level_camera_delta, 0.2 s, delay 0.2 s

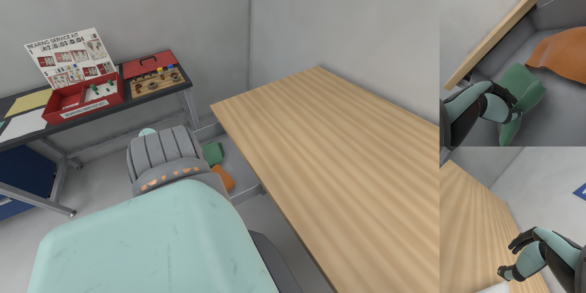R 442 372 -87, 9 97 24, 34 -25 91, 35, tips 13 15 104, 18 63 105, 4 63 105. L -263 659 472, 2 100 -7, -92 0 -38, 5, tips 16 -34 105, 19 -52 105, 3 -52 104. Base. Head 66 49. Camera 1362, -9 78 62, 99 11 0

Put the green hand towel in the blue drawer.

R500500500500500500499t500500500i500500500m500500500 L498505499499500503495t500479490i499513495m501505499 B500500500
